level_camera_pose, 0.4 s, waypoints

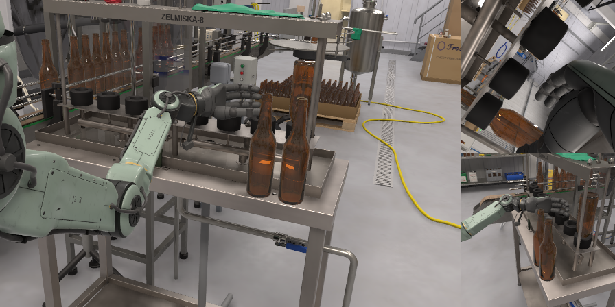R 85 299 1133, 100 -2 -1, 1 -1 100, 81, tips 20 6 149, 27 106 150, 5 106 150, -16 106 145. Camera 498, 2 36 93, 100 -6 0
R521575533600498499501499600081t500500500i500500500m500500500r500500500

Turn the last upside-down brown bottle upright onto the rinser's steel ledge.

R534571540600499498502500600081
